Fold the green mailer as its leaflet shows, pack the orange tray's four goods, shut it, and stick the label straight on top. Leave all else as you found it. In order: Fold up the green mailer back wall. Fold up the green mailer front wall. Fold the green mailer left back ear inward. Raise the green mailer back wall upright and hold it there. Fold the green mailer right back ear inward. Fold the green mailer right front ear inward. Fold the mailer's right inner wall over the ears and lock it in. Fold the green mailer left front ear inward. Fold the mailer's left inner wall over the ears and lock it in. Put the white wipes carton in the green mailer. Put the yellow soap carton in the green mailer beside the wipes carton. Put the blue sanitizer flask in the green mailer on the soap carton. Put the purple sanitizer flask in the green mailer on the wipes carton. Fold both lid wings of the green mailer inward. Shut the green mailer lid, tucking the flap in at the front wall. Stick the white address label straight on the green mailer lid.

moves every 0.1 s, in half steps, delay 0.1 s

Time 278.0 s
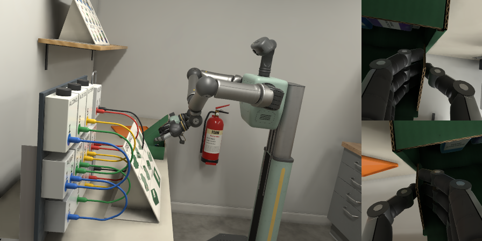C512 R482623730415553498498493400000t500489645i523504646m500506646r477507648e528539790 L482622681416553496509506401000t500508644i523495645m500494646r477492646e536538623

R506500500496492500500t500500499i500501499m500501499r500500499
R508498500494490500500t500500499i500502500m500501500r500500499
R510494499490486499500t500497499i500505500m500504500r500503499
R514492499488482501500t500492500i500511501m500509501r500511499
R516488499488480501500t500487500i500514501m500513501r500513500e523434523
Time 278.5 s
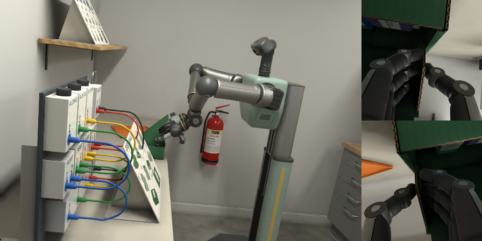C512 R484623730416552485509487401009t500484645i523509646m500510646r477511647e533528799 L482622681416554495509506401000t500508644i523495646m500494646r477493646e536538623

R520484499488480501500t500486500i500515501m500514501r500513500e526466542
R524482499486480501500t500487500i500514500m500513500r500512500e535518582
R524482503486480501500t500489500i500513500m500513500r500511500e542548599 L502498500
R526482507486476503500t500489500i500512500m500512500r500511500e551556597
R532478508482470505500t500488500i500512500m500512500r500511500e564556602
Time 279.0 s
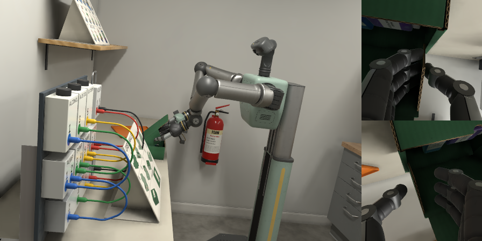C512 R490619731421549464527475407046t500466645i523530647m500530647r477530647e543531820 L482622681416554495509506401000t500508644i523494646m500494646r477493646e536538623

R531478520478466505500t500488500i500512500m500512500r500512500e586554607
R524484541476464505500t500488500i500512500m500512500r500512500e606550604
R519484555488460503500t500488500i500511500m500512500r500512500e615528593
R513474555512456499500t500487500i500511500m500512500r500512500e606496570
R507462550530454494500t500487500i500511500m500512500r500512500e582470545
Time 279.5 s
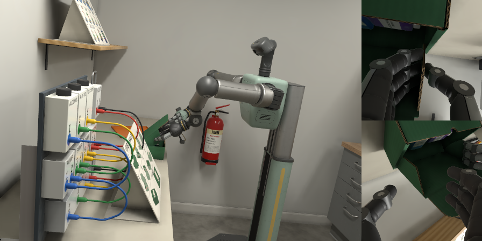C512 R496614740435541436554466423077t500451645i523546647m500546647r477546647e565541842 L482622681416554495509506401000t500508644i523494646m500494646r477493646e536539623

R508450537541450490500t500487500i500512500m500511500r500512500e543462519
R509434523549446489500t500486500i500512500m500511500r500511500e506458498
R510424509553442489500t500488500i500511500m500511500r500511500e465452476
R510418497553440489500t500493499i500507499r500507499e435432452
R503428474553440489500i500504499
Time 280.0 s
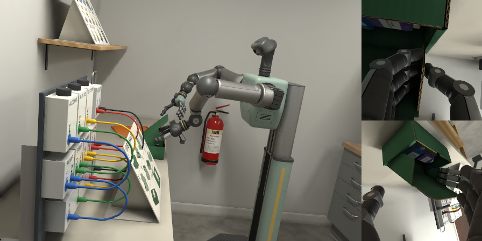C512 R499597747477575438589489455115t500432645i523564647m500565647r477565647e571527843 L483622681416554495509506401000t500508644i523494646m500494646r477493646e536539623

R495454446551444491500t500500499
R489474417549446491500r500501500e380410349
R484484395545452493500e382444327
R488490391538458494500e402472328
R501496410528466496500
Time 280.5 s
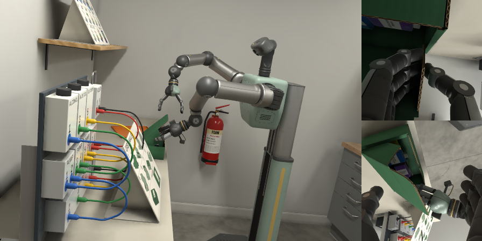C512 R497591726507595470600492498116t500433644i523566646m500566647r477566647e542509805 L482622681416554496509506401000t500508644i523494646m500494646r477493646e536539623

R514502435520476497500
R521506455t500500501
R522512469502498500500
R519520483
R515522491
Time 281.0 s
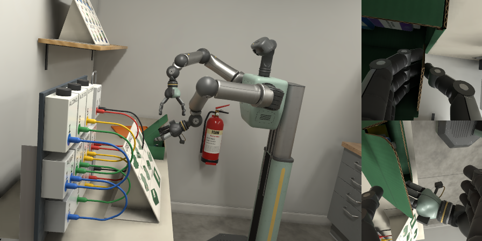C512 R501594714512597480599490508116t500432645i523566646m500566647r477566647e537507790 L482622681416554495509506401000t500508644i523494646m500494646r477493646e536539623

R510512497
hold
hold
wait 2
R500498500
hold
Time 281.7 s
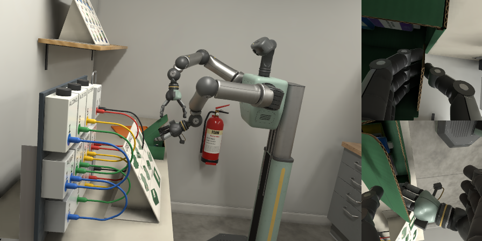C512 R502595714512597480599490508116t500432645i523566646m500566647r477566647e536508790 L482622681416554495509506401000t500508644i523494646m500494646r477493646e536539623

R500500500
hold
hold
R514502505500498500500 L504498500t500474484i500513494m500514494r500518491
R524504507 L506498500t500488494i500506497m500506497r500508496
